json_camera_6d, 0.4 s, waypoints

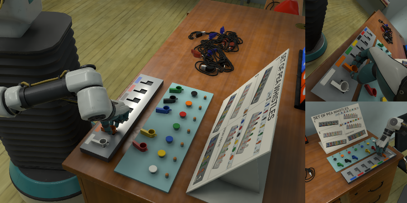R -129 82 897, -1 74 67, 28 -64 71, 17, tips 15 32 124, 24 64 125, 6 64 125, -10 43 57, -22 42 51. Camera 701, 0 -75 -66
{"arm": {"position": [-0.129, 0.082, 0.897], "rotation": [-0.961, -0.193, 0.199, 0.277, -0.644, 0.713], "gripper": 0.017, "thumb": [0.015, 0.032, 0.124], "index": [0.024, 0.064, 0.125], "middle": [0.006, 0.064, 0.125], "ring": [-0.010, 0.043, 0.057], "little": [-0.022, 0.042, 0.051]}}

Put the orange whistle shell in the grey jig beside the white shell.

{"arm": {"position": [-0.129, 0.086, 0.901], "rotation": [-0.960, -0.193, 0.200, 0.278, -0.643, 0.714], "gripper": 0.003, "thumb": [0.016, 0.039, 0.122], "index": [0.024, 0.060, 0.124], "middle": [0.006, 0.060, 0.124], "ring": [-0.010, 0.043, 0.057], "little": [-0.021, 0.042, 0.051]}}
